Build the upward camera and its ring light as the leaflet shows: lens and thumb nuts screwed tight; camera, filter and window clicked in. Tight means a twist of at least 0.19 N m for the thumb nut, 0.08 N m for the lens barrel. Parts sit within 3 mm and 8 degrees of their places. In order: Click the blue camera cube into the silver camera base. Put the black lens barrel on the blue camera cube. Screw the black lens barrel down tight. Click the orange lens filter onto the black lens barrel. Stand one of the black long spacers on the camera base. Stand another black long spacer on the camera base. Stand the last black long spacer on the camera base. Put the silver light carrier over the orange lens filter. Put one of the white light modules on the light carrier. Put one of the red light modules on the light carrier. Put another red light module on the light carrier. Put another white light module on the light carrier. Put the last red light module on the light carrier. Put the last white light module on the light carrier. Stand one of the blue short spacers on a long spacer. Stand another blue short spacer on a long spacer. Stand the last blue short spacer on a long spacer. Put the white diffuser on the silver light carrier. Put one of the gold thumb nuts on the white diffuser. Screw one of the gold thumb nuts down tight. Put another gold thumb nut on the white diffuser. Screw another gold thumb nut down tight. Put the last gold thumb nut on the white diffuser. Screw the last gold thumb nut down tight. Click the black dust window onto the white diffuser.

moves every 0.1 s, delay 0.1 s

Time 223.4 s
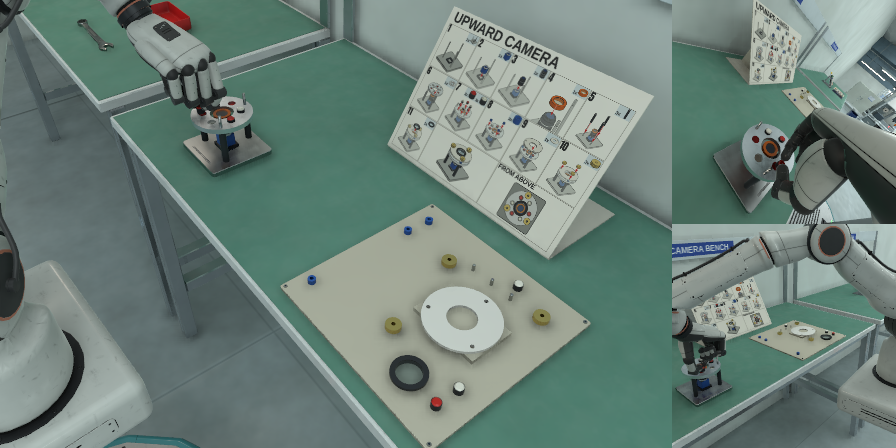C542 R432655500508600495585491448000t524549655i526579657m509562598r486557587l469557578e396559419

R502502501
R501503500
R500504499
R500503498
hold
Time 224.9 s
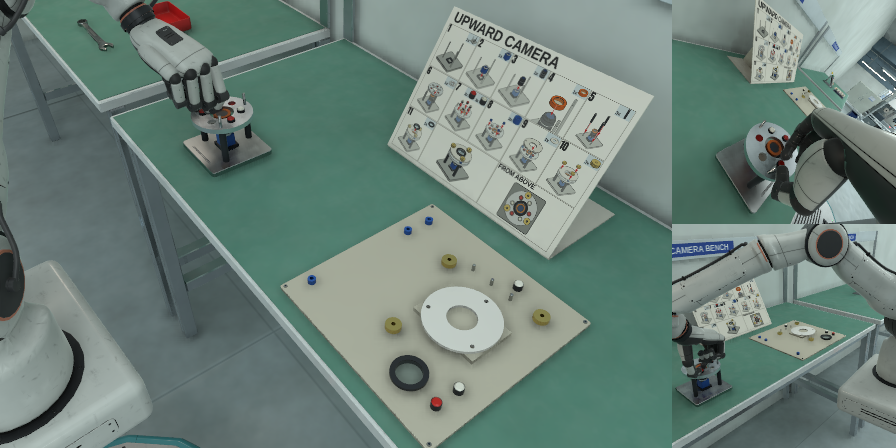C542 R432657501508600495586491449003t523547656i526581657m509562598r486557587l469557578e397560420

R500477498t501496499m500500503r500500503l500500502
R502471496500501500500i499504500m500500503r500500503l501500502
R507475489500502500500t500501500m500500504r500500503l501500502
R514486480500502500500r500500503l501500502
R522496471500503500500l500500502
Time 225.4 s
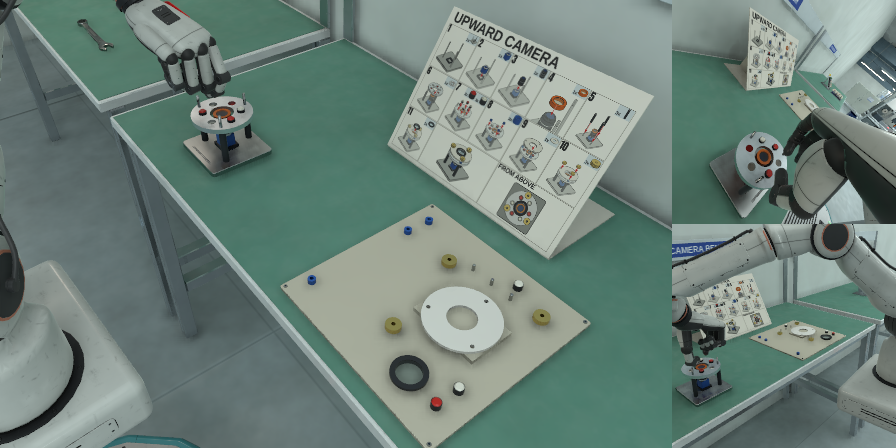C542 R434646498508600495585491448012t524542655i524591657m509561604r486557592l470556582e398553414

R527502464500505500500m499500501r500500502
R530505459500505500500r500500501l501499502
R532506457500505500500
R532506457499505500500
R532506457499505499500
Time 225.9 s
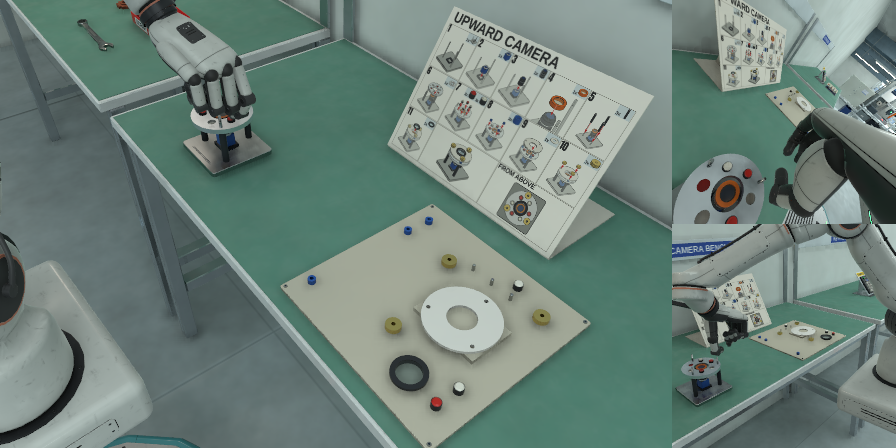C542 R450648477506600496580492441012t524543655i524591657m508561605r486557594l470555585e405543402

R532506456499506499500
R531505457499506500500
R532506457499505500500
R532506456499505499500
R532506456499505499500
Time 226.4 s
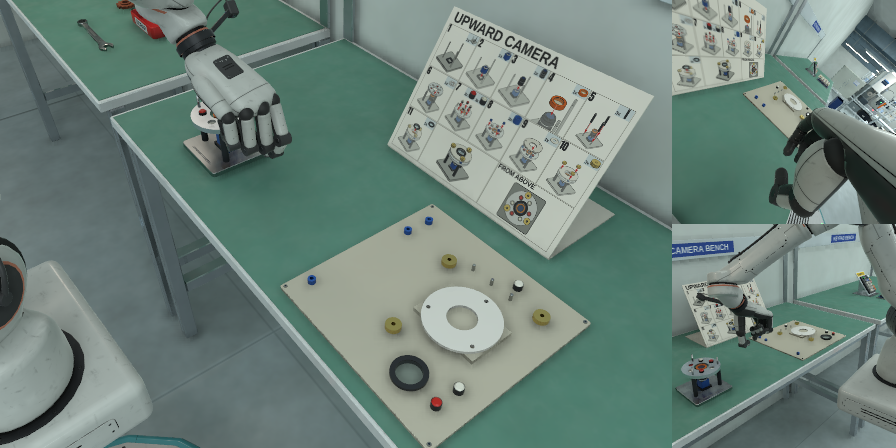C542 R468653453505600495574493434012t524543655i524591657m508561605r486557594l470555585e411537391

R532506457499505499500
R533507456499505499500
R532506457499505499500
R532506457499505499500
R532506457500505499500
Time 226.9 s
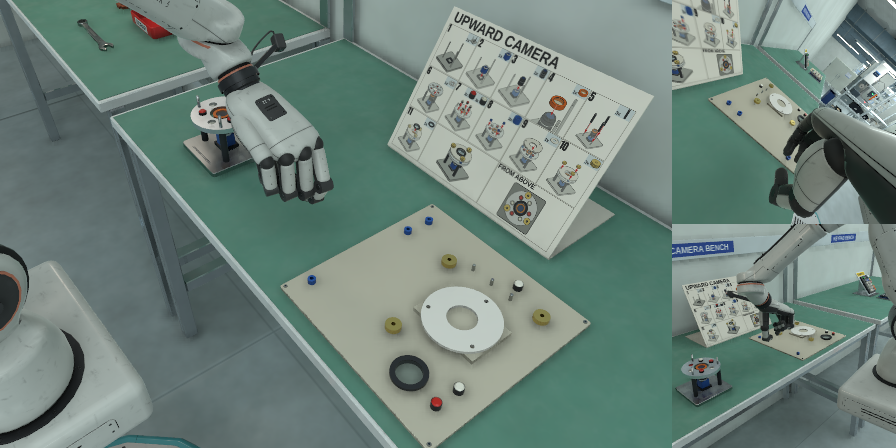C542 R485657430505600494568492427012t524543655i524591657m508561605r486557594l470555585e416534382

R533507456499506499500
R534506456499506499500
R533506456499505499500
R532506456499505498500
R532506457499505498500
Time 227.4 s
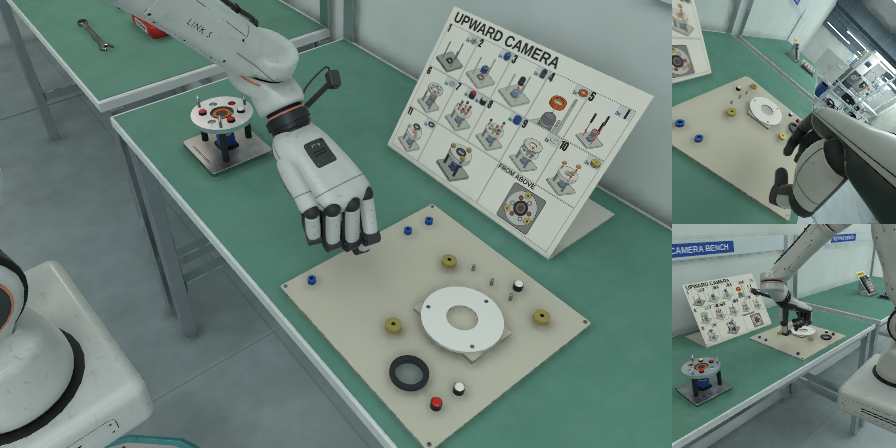C542 R503661406504600494560493421012t524543655i524591657m508561605r486557594l470555585e423534376

R533507457499505499500
R533507457499505499500
R533507456499505498500
R532506457499505498500
R533506456499505499500
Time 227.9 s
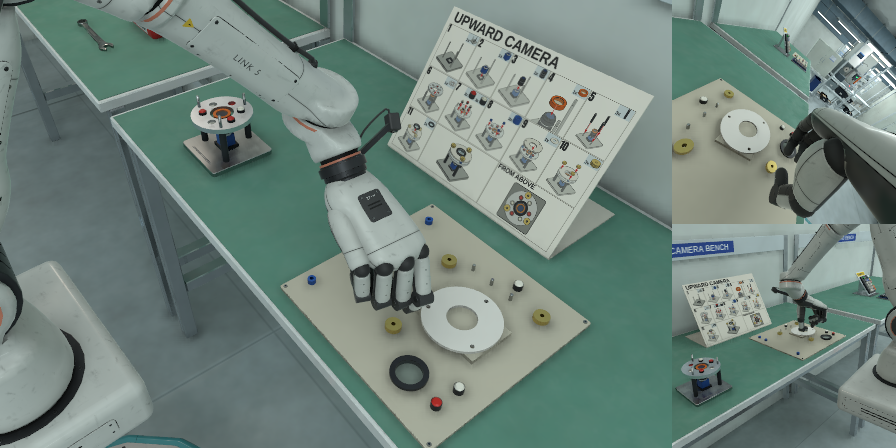C542 R520665383503600493553493415012t524543655i524591657m508561605r486557594l470555585e432536371

R533507457499505499500
R531507458499505498500
R527507463499505498500
R522509471499504499500
R514513482
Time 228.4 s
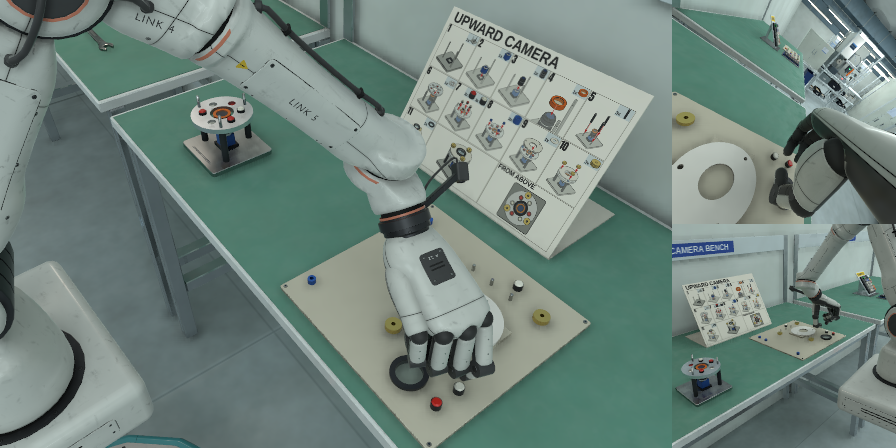C542 R536670361502600493544493411012t524543655i524591657m508561605r486557594l470555585e444541366

R506516492
R502510498
hold
hold
hold
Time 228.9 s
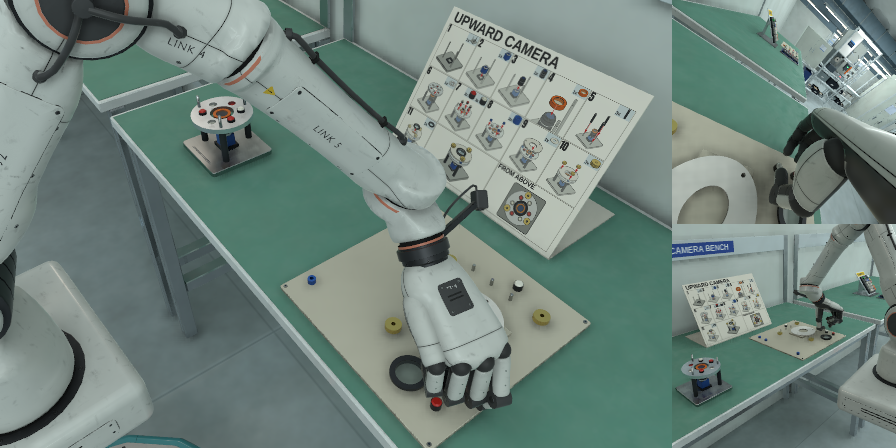C542 R539675357503600492543492410012t524543655i524591657m508561605r486557594l470555585e447543367

hold
hold
R499500501
hold
hold
hold
